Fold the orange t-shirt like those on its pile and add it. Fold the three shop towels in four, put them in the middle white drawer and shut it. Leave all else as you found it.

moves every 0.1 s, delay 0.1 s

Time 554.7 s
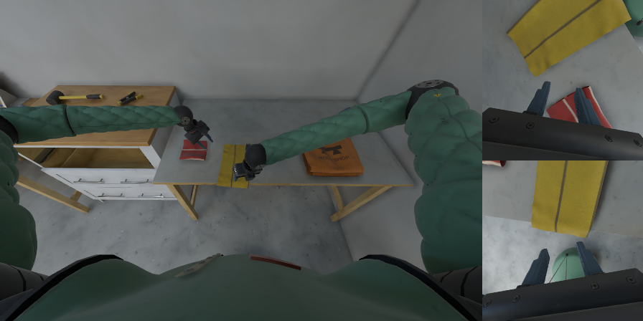C553 R505668343471595515591523534048e638570343 L461664391533594510432531434042e343571318 E500553

R509498497503492508500e520499485 L500498484498494499500
R507499497508491503504 L500499483501494498500
R506501496511491498500 L501500482503494497500
R505501495513491496500 L502500481505493496500
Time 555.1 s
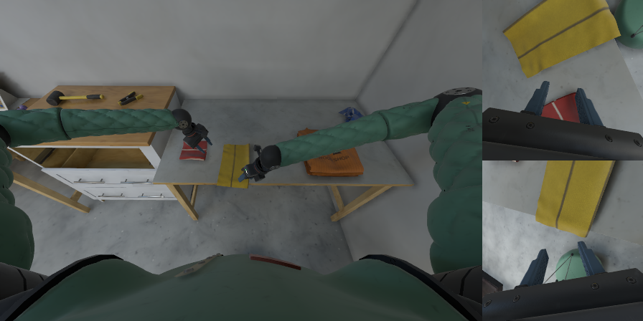C553 R510667342458590513583532545052e649570335 L460664385534593511439530426046e340572315 E500553

R504501495513491496500 L502500481505493496500
R505503495513492496500 L503501481505494496504
R505504494514492496505e499506501 L504502480505494496500
R505504494514491496503e498506501 L504503479505494497505
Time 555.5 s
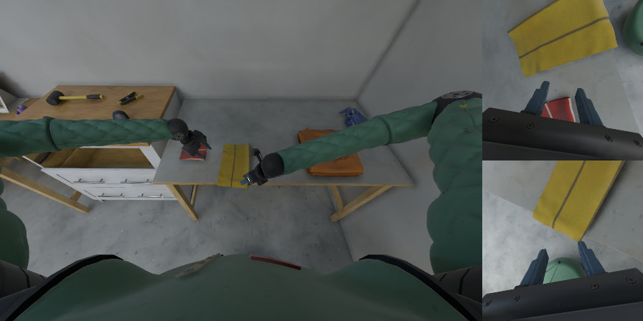C553 R512669340460588525577517561052e650573335 L461664377538590521449539423046e336574308 E500553

R504503495514491496500e498506501 L505502480505494497500
R505504495514491496500e498507500 L505503480505493496500
R504505495513491496500 L505503480505493496500
R503506495513491496500 L505503480505494497500
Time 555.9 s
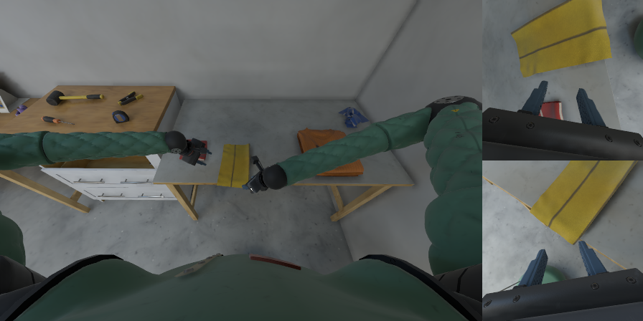C553 R513670339461584538569499573055e649576335 L463666369540586531459547422051e332579301 E500553

R503506495514491496500 L506504480505494497500
R503506496514492496504 L506504481505494496503
R503506496514491496500 L506504482505493496500e499515491
R502506497514491496500e502515495 L507504482505493496500
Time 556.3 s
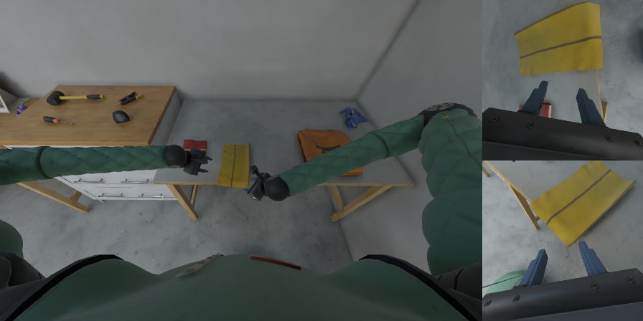C553 R514674337461578549558479579055e648581334 L465668361541581541469555422054e330586295 E500553

R502506497513491497500e505519490 L507505483505494497500
R502507497513492496500e505523488 L506506483506494497500
R501506498513493494500e502524489 L506505485507494498500
R500507499513495491503e496523495 L507507485507494498505
